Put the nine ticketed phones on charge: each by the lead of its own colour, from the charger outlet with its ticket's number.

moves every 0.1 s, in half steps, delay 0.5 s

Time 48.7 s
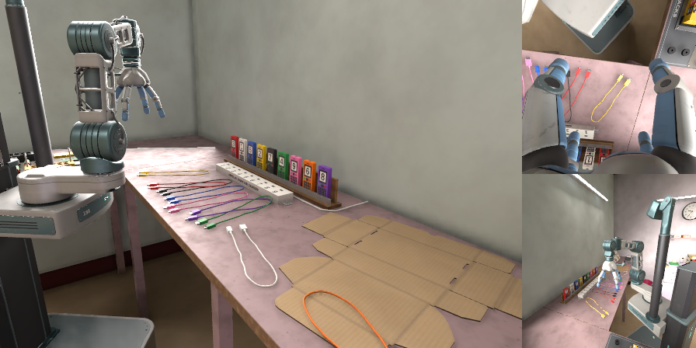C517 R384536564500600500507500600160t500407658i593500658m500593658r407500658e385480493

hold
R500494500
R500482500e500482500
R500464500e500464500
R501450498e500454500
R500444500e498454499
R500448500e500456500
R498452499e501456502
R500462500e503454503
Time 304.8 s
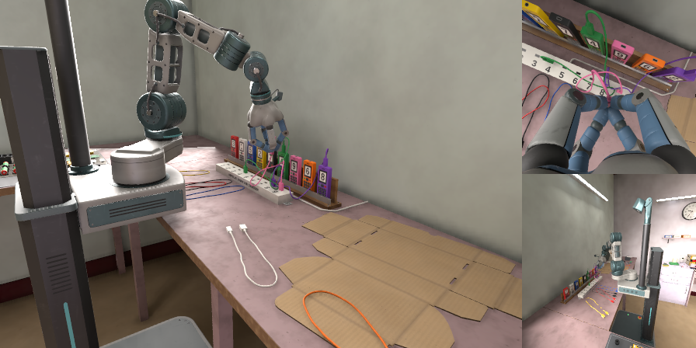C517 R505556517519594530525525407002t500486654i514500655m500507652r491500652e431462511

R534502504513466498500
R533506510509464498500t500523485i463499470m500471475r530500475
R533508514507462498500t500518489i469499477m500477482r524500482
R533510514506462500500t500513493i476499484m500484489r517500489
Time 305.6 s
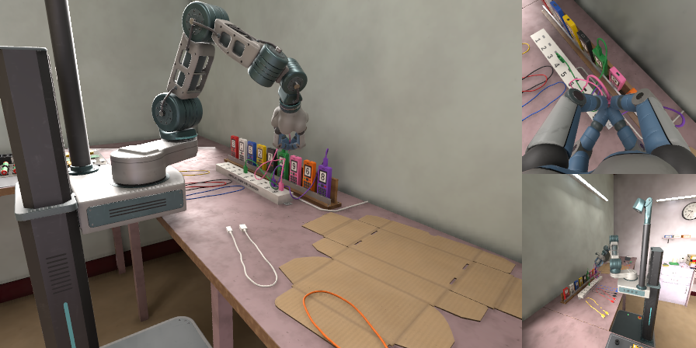C517 R520555518504582558566541437002t500486654i514500655m500507652r491500652e460469494

R532510518506464502500t500512494i479499487m500487491r514500491
R528508517504466501500t500515492i475499484m500482488r519500488e584530477
R524506516504470501500t500512494i479499487m500487491r514500491e571524478
R519506512504476501500t500511495i480499488m500488492r513500492e558522480
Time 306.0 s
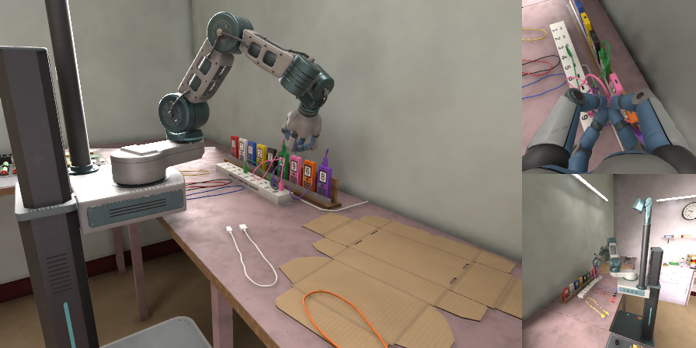C517 R526557521487579560581543460004t500485655i515500655m500508652r490500653e477475489

R512504510504484501500t500510495i482499489m500489493r512500493e541518483
R506502508502490501500i482499489e524510489
Ri482499489
Ri482499489
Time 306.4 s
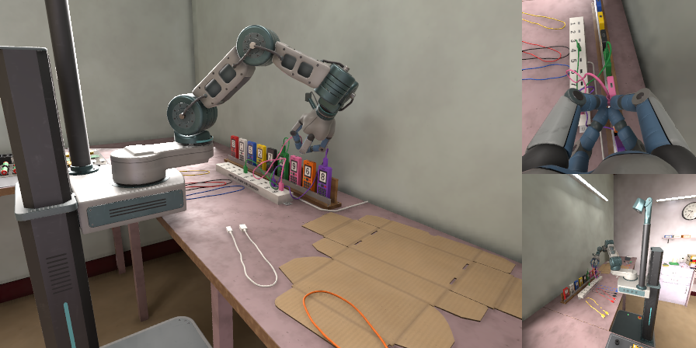C517 R532558524471577556588545483004t500485655i515500655m500508652r490500652e495483484

R501498502502500499500i482499489
Ri482498489
R501500498500500500500i482498489
R498500499t500511494i480498488m500487492r514500491
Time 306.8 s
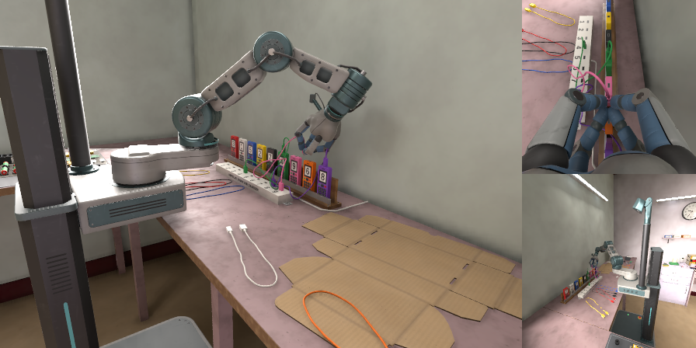C517 R534559526464576553589546494004t500485655i515500655m500508652r490500653e505487480

R493502508t500512494i478498487m500486491r515500491
R488504519502500501500t500512493i478498486r515500490
R478506531504502499500i478498486e480478517
R475510534504502499500i478498486e475474520
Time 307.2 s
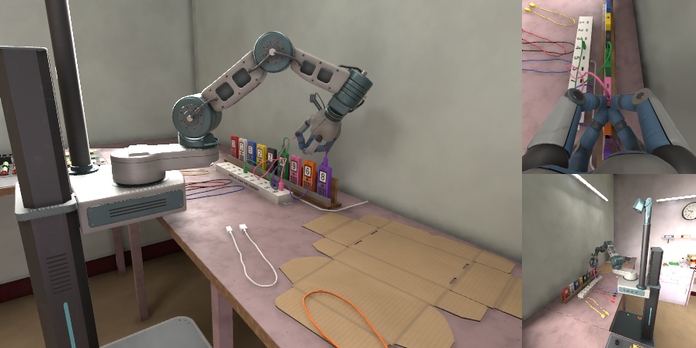C517 R535559526464576554589546494004t500485655i515500655m500508652r490500653e505487480

R479512527502502499500t500514492i475498484m500483488r518500488
R488514517502502501500i476498485m500483489
R496516507t500512493i478498486m500486490r515500490
R499516502t500512494i478498486m500486491
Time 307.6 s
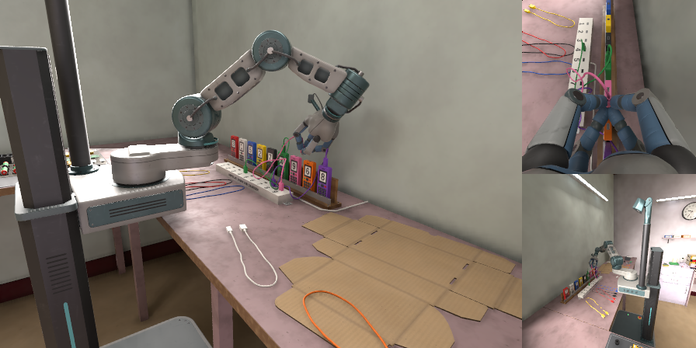C517 R533560529464575555589546495004t500485655i515500655m500508652r490500653e504486482

R500512500i478498486
R501514502t500516491i473498482m500481486r520500486
Rt500519489i469498477m500476482r525500482
Rt500523486i464498472m500472477r529500477
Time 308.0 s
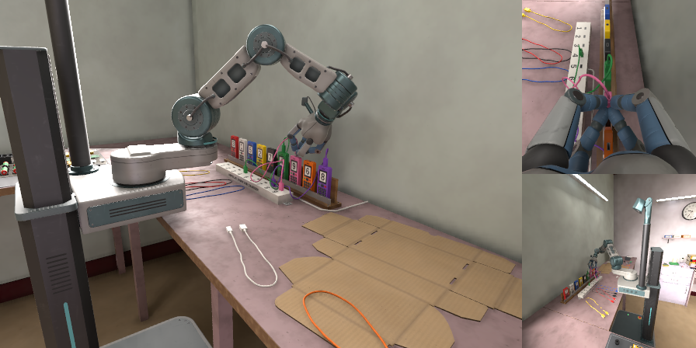C517 R529563534465574557588546494004t500485655i515500655m500508652r490500652e500483485

R499510502498500499500t500525483i461499467m500468472r533500472
Rt500528480i458499462m500465468r536500467
Rt500529479i456499459m500464465r538500464
Ri457499459
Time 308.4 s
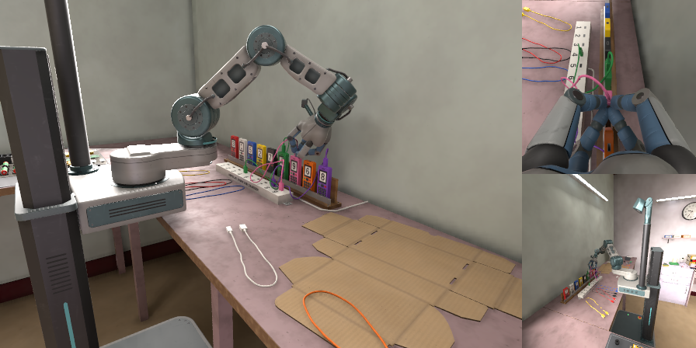C517 R529564534465574558589546495004t500485655i514500655m500508652r490500652e500483485

Ri457499459
Ri457499459
R498516506i457499459
R496522507i457499459
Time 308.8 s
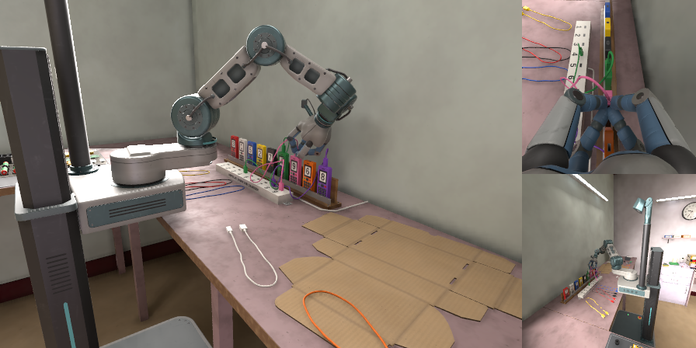C517 R529564534465574558589546495001t500486654i514500654m500507651r491500652e500483485

R498522508t500529478i457500460
hold
R503518505
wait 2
R501520504
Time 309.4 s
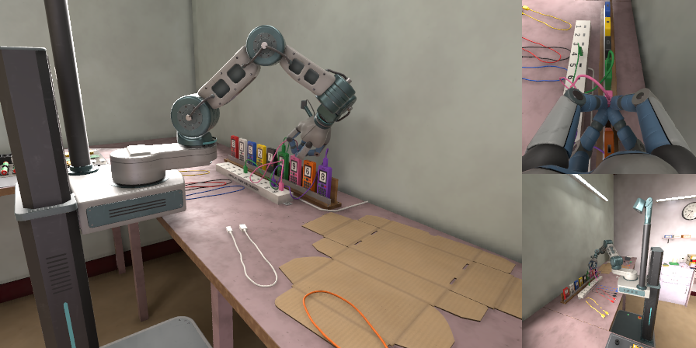C517 R529565534465574558589546495001t500486654i514500654m500507651r491500652e500483486

hold
hold
R501522504
R501524504
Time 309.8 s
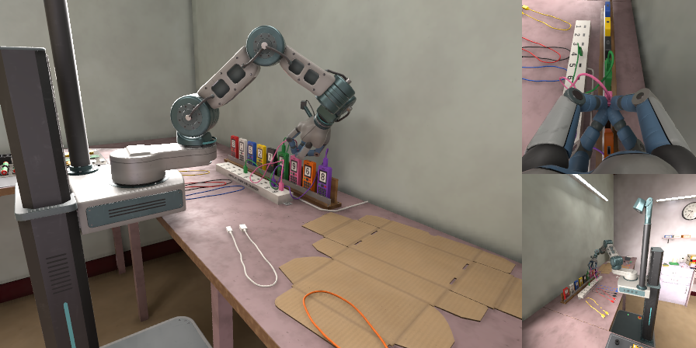C517 R529565534465574558589545495001t500486653i514500654m500507651r491500652e500483486

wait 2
R501516502
R501510502
R502502501
R502496499
R502496499
R502496499
hold
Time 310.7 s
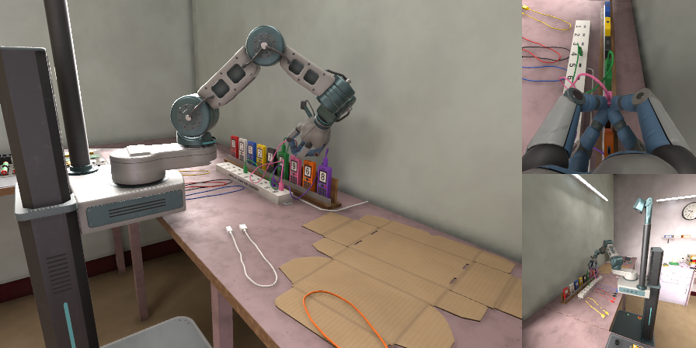C517 R529565534465574558589546495001t500486653i514500654m500507651r491500652e500483486

hold
R503502497t500516491i475500484m500480485r521500485
R503506497t500500501i500500499m500501500r500500499
Rt500498500i502500500m500502500r498500500
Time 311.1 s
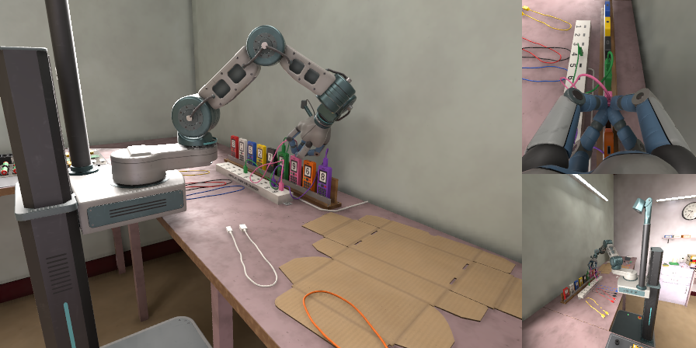C517 R529564534465574557589546494001t500486653i514500654m500507651r491500652e500483486

R502504499t500496500i503500500m500504500r497500500
R503498497498500499500t500498499i502500499r497500500
R506488493496500499500
R508470486493500496500t500500499
R512452481486500492500
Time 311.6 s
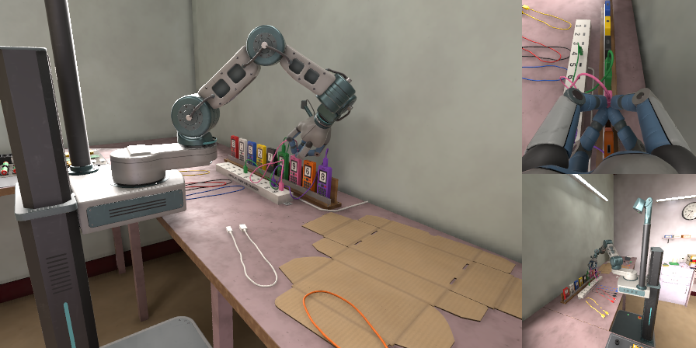C517 R529565534465574557589546495005t500484655i516500655m500509652r489500652e500483486

R512436472479500485500t500499501i502500501m500505502r496500502
R511426464474500484500t500496502i504500502m500509503r492500503
R502426446470502483500t500495503i505500503m500511504r491500504
R494432429468502480500t500495502i505500502m500509503r492500503
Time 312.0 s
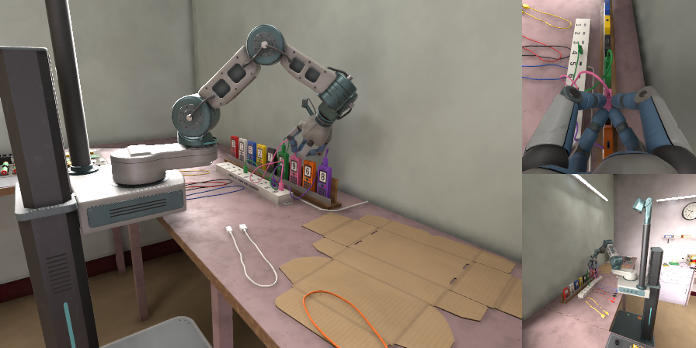C517 R530563533466576556589545494011t500481654i518500654m500512652r486500652e500483485

R487436417468500480500t500497502m500506503
R483440409468500480500t500498501i503500501r497500501
R483444409468500482500m500502501r498500501e410472534
R483448418470500483500
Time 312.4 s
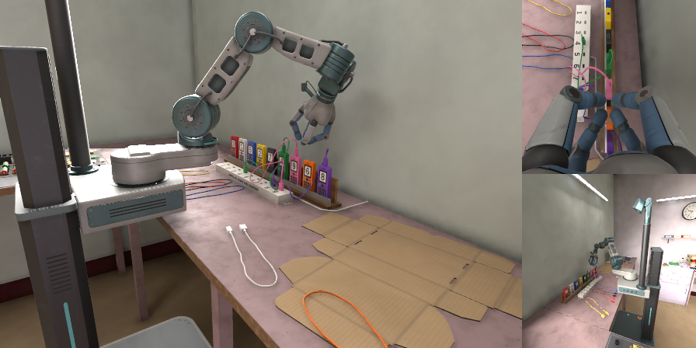C517 R533549526475587542593534487019t500479655i520500655m500517654r482500654e493475486

R485460439477500487500
R489474459483500493500
R496486478
R500494494
